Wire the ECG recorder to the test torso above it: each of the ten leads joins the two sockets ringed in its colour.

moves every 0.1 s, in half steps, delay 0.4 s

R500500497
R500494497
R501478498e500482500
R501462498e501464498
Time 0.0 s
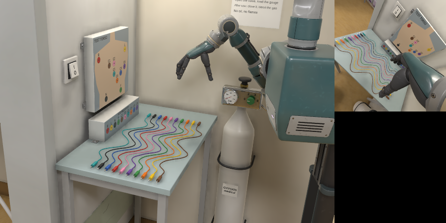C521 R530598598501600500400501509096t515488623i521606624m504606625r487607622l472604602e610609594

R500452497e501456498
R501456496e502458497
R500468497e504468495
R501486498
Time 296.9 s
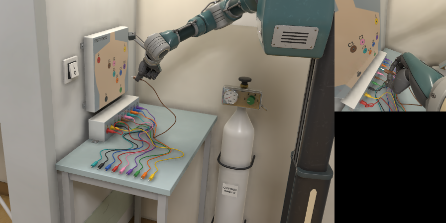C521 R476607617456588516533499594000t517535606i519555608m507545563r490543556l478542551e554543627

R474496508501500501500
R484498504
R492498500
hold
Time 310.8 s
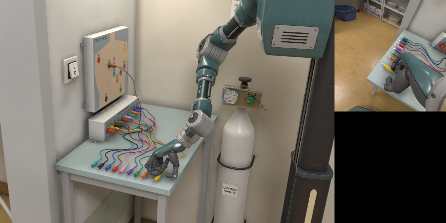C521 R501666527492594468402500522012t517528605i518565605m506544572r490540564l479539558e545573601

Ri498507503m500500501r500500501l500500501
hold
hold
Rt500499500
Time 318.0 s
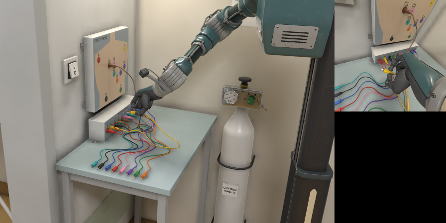C521 R477632587461591488462496592000t518535606i520555608m506545563r490543556l478542551e554553622

R532464595500532503500e538458522
R530462594500532503500
R529456592500532503500
R524448591500530503500
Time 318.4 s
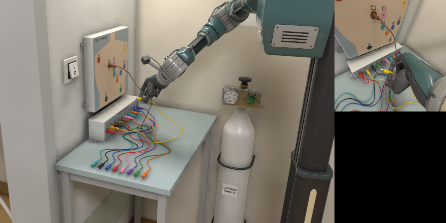C521 R482626608457590497485496599000t517535606i520555608m506545563r490543556l478542551e563545628

R520440586500530503500
R512430581499530501500
R499422574500526500500
R484416563501522501500
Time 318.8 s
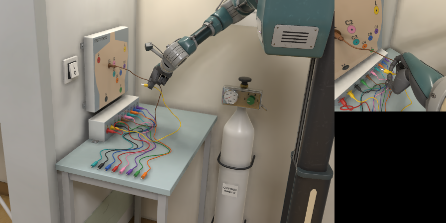C521 R489618628456589506508497600000t517535606i520555608m506545563r490543556l478542551e571536633

R468424553501516501500
R450444540500510500500
R440466530500504500500
R445482521e458512494
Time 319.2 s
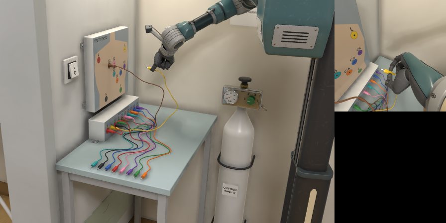C521 R491606644456589514526498597000t517535606i520555608m506545563r490543556l478542551e576528635

R460492514
R474496508
R484496504
R493496501
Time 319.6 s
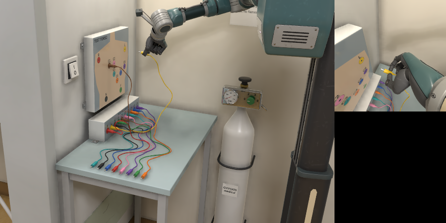C521 R482592655457589518536499593000t517535606i520555608m506545563r490543556l478542551e571529634

R497498500501500501500
hold
hold
hold
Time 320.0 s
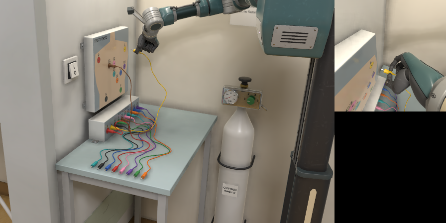C521 R475591658457589518536499593000t517535606i520555608m506545563r490543556l478542551e566530633

R501498496
hold
R501496496
R503496494
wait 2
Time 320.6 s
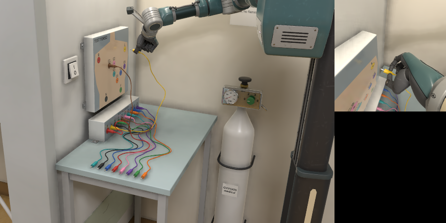C521 R474591658457588518536498593000t517535606i520555608m506545563r490543556l478542551e566530633

hold
R493498501499500496500
R484496504496502493500
R480496505496502490500
R483496505496502490500
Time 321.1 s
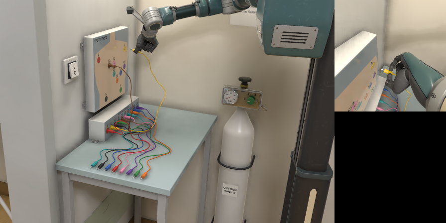C521 R474591658457588518536498593000t517535606i520555608m506545563r490543556l478542551e566530633

R486498506
R490498504
R493500501
R496498501
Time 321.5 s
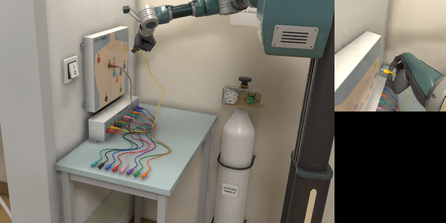C521 R472591659461591516537499593000t517535606i520555608m506545563r490543556l478542551e562531632

R496496499
hold
R499494496
R499494496
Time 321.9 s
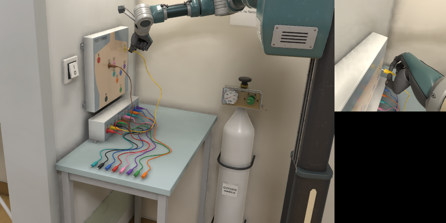C521 R469591660463592515537499593000t517535606i520555608m506545563r490543556l478542551e559532631

hold
R497498497t501510495i500490494
R496498499t501511495i501488493
R497498500t502512494i503488492
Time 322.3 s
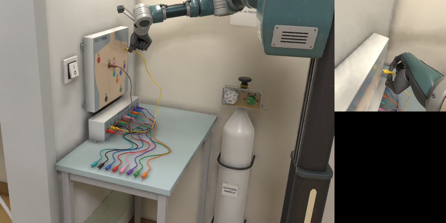C521 R468591661463592516537499593000t517535606i520556608m506545563r490543556l478542551e558532631

R497498500t502513494i503487492
R497498500t503514493i503486491
Rt503515492i504484490
hold
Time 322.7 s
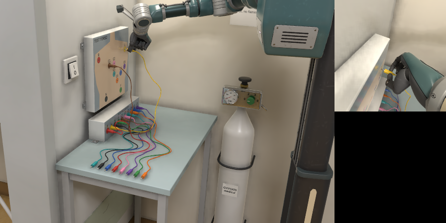C521 R468590661463592515537499593000t517535606i518556608m506545563r490543556l478542551e557532631

hold
R497498497501500504500t504522486i505479483
R499496496503502509500t505527481i506475478
R499494496504504510500t505527480
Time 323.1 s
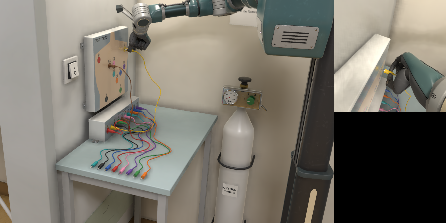C521 R468590661463592515537499593000t516535606i519556608m506545563r490543556l478542551e557533631

R496494496504504510500i507474477
R493492496506504511500t506527480i507473476
R489492497506502511500
R487492498
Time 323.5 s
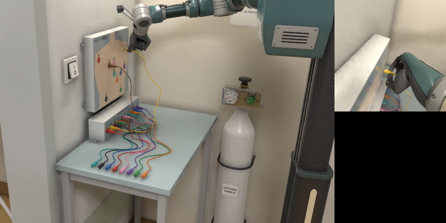C521 R467591661461591516538499593000t516536606i519556609m506545563r490543556l478542551e557533631

R487492498
R483492500
R482492501
R479494501
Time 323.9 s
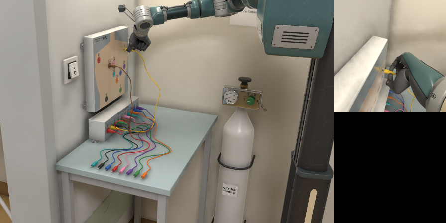C521 R466590661456587520540499592000t516537606i518556609m506545563r490543556l478542551e558533631

R476494501
R476496501
R476496501
R480496500
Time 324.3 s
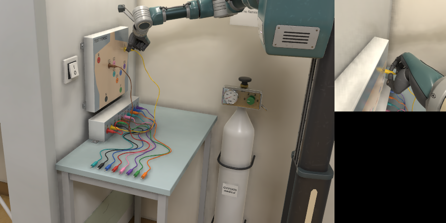C521 R465590661455587521541499591000t515537606i518557609m506545563r490543556l478542551e557534630

hold
hold
hold
R494496500500500500500
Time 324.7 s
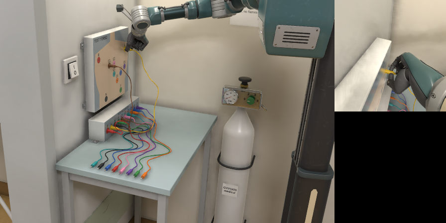C521 R464590662455587521541499591000t514537605i518557609m506545563r490543556l478542551e555534630

R504498499t506520486i505477483
R506498497t502508496i502491495
Rt500499500i500501500
R501498496
Rt500498500i500502500
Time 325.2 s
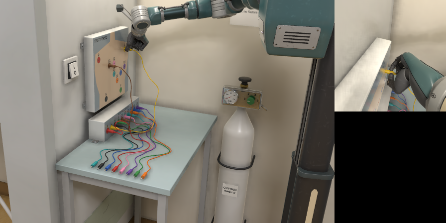C521 R464590662455587521541499591000t514537606i518557609m506545563r490543556l478542551e555534630

Rt500497500i500502500
Rt500494501i499506499m500500502r500499501l500499501
Rt502493501i499507499m500499506r500499502
Rt502496501i499504499r500498506l501498505
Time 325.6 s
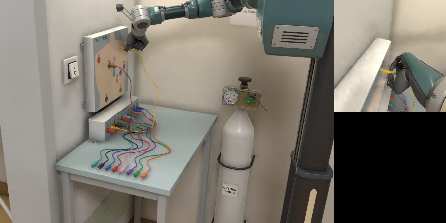C521 R464589662455587521541499591001t514536606i518559610m506545563r490543556l478542551e556534630

Rt503499500m500500506r500499504l501499504
Ri500499499m500500506r500499507l501498504
R509494494l501499503
R517492492r500499503
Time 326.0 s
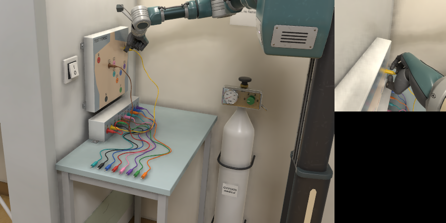C521 R464590662455587521541499591009t514530606i518565609m506544565r490542557l478541552e556534630

R528486489r500500502e520484509
R538484485l500500501
R544488479499498499500m500500501
R550498474
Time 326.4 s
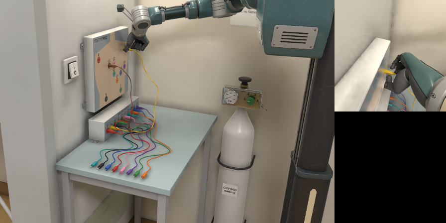C521 R465590662455587521541499591010t517529606i517565608m506544573r490541564l479538557e557534630

R561504465501494499500l500501501
R575508451501490499500
R583514436500484497500
R581520423500480497500
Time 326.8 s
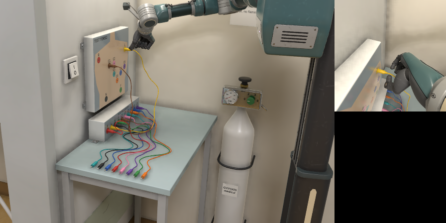C521 R472587659455587521540499591010t517529606i517565608m507544574r490540566l479538559e563530633

R570528414500476497500
R558534407499472496500
R541540401499468496500
R529542398499464496500
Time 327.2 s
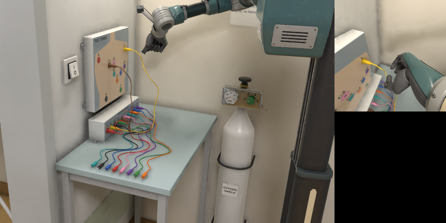C521 R485589650455587518534498594010t517530606i517565608m507544574r490541566l479539560e575526635

R518544398499462496500
R510544398500462494500
R505546397500462494500e473532495
R500544397499462496500
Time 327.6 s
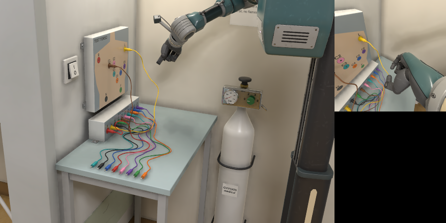C521 R497596632455589510515497599010t517529606i517565608m507544574r490541566l479539560e582523635

R497544397499462496500
R497544397499462496500t500496500i500503500
R495542398499462496500t499491502i499508500
R494542397500460494500t498487502i498513501
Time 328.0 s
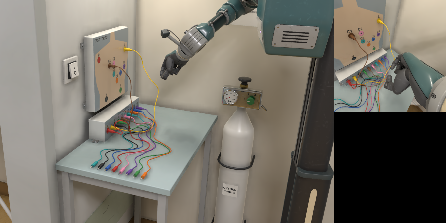C521 R500606610457590498488497599010t517529606i517565608m507544574r490541566l479539560e578529635

R494542397500460494500t497484509i498516509e459546478
R493540398500460497500t498485513i498516516e458542477
R491536402500462497500t500488513e459538476
R493536407499462496500i500504506e464536474
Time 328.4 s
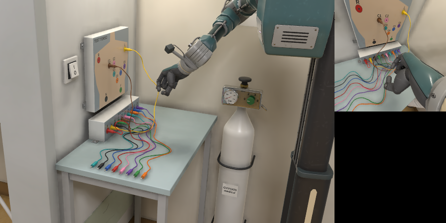C521 R499615589463592486461499592016t517525607i517569608m507544574r490541566l479539560e571539632

R494532411500460494500e465532476
R495530415500460494500e466528477
R498528421499460496500e468522476
R499528422499462496500e469518477
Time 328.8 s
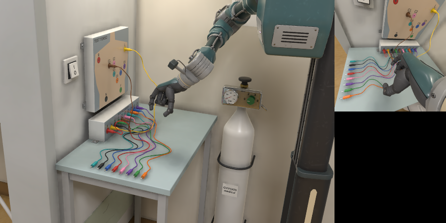C521 R497624568472593477437501578045t515506620i514589623m507544574r490541566l479539560e562549626

R499528428501462496500e469516477
R499530431500462497500e466514477
R499536439499464496500
R496540448499470496500
